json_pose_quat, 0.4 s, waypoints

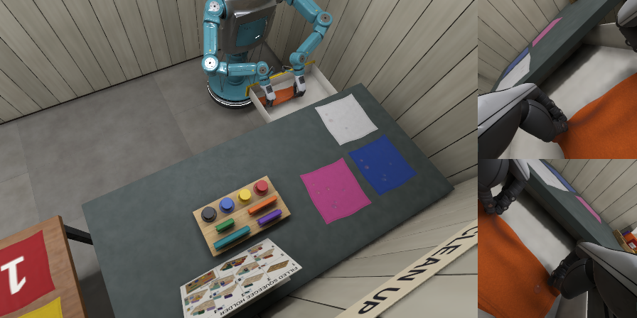R 611 -123 731, -2 0 -100, 100 0 -2, 0, tips 11 46 119, 20 38 121, 4 53 123. L 640 59 737, -2 -1 -100, -100 0 2, 0, tips 15 -35 123, 21 -47 125, 5 -43 124. Base. Camera 1341 -802 2016, -34 24 -91, 48 88 6
{"right": {"position": [0.611, -0.123, 0.731], "rotation": [0.008, -0.708, -0.706, 0.009], "gripper": 0.000, "thumb": [0.011, 0.046, 0.119], "index": [0.020, 0.038, 0.121], "middle": [0.004, 0.053, 0.123]}, "left": {"position": [0.640, 0.059, 0.737], "rotation": [0.009, 0.708, -0.706, -0.005], "gripper": 0.000, "thumb": [0.015, -0.035, 0.123], "index": [0.021, -0.047, 0.125], "middle": [0.005, -0.043, 0.124]}, "base": [0.000, 0.000, 0.000]}

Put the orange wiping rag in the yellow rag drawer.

{"right": {"position": [0.630, -0.123, 0.714], "rotation": [0.002, -0.708, -0.706, -0.001], "thumb": [0.018, 0.061, 0.112], "index": [0.018, 0.027, 0.114], "middle": [0.005, 0.046, 0.120]}, "left": {"position": [0.660, 0.059, 0.717], "rotation": [0.000, 0.708, -0.706, 0.001], "thumb": [0.019, -0.064, 0.110], "index": [0.019, -0.029, 0.115], "middle": [0.006, -0.036, 0.119]}}
